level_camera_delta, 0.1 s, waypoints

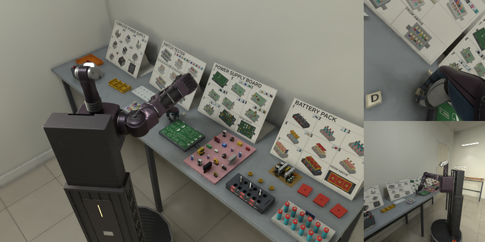R -127 1197 1480, 1 100 1, 78 -2 62, 7, tips 13 25 105, 13 52 106, 6 37 62, -8 34 55, -18 33 50. Base. Camera 1210, -4 64 77, 100 6 0

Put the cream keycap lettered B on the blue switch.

R500500500500501500495t500503499i501497500m500500499r500500499l501500499 B500500500
